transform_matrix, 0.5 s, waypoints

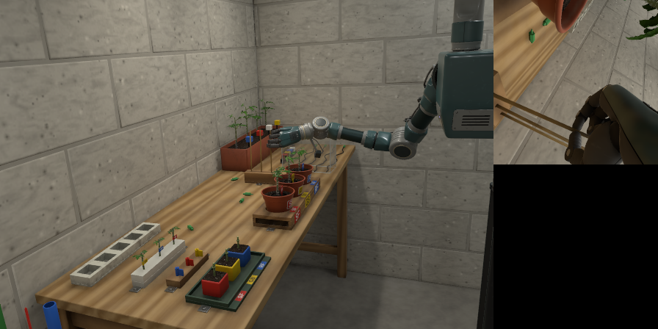R 712 -293 169, 96 -20 -21, 21 98 0, 0, tips 17 36 106, 19 52 107, 7 44 66, -9 40 59, -21 40 53. Base. Camera 216 1255 549, 34 -90 -27, -94 -34 -6
matrix: -0.202 0.206 0.957 0.712 0.043 0.979 -0.201 -0.293 -0.978 0.001 -0.207 0.169; gripper: 0.000; thumb: 0.017 0.036 0.106; index: 0.019 0.052 0.107; middle: 0.007 0.044 0.066; ring: -0.009 0.040 0.059; little: -0.021 0.040 0.053
base: 0.000 0.000 0.000

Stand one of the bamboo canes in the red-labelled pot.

matrix: -0.201 0.206 0.958 0.718 0.043 0.979 -0.202 -0.297 -0.979 0.000 -0.206 0.216; thumb: 0.018 0.041 0.104; index: 0.020 0.048 0.106; middle: 0.007 0.045 0.063; ring: -0.010 0.043 0.056; little: -0.021 0.042 0.050
